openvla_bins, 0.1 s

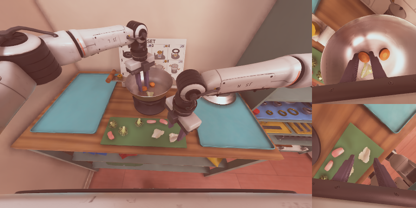R 84 120 454, 0 64 77, 47 68 -57, 57. L -68 -90 571, 0 64 77, 73 -52 44, 31. Base. Head 0 50. Camera 494, 0 -64 -77

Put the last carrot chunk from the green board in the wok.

129 133 134 128 128 128 113 128 127 127 128 128 128 91 128 128 128 128 128
